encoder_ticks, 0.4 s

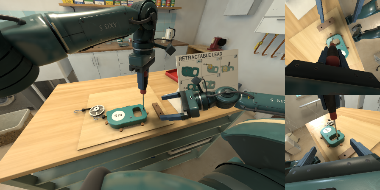R joints 72 108 -86 141 -35 24 -69, 338 -225 107, 51 77 -39, 83 -56 -1, 110. L joints 114 -16 -88 57 -68 98 -63, 410 -159 193, 0 0 -100, -67 74 0, 29. Torso joints 306. Base. Camera 109 -33 396, 73 -30 -62, -38 -93 0
2863,3276,1071,3648,1651,2318,1268,110,3344,1862,1047,2692,1276,3166,1335,29,306,0,0,2048

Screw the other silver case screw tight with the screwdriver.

2863,3276,1071,3648,1652,2318,1268,110,3316,1854,1084,2682,1230,3191,731,0,306,0,0,2048
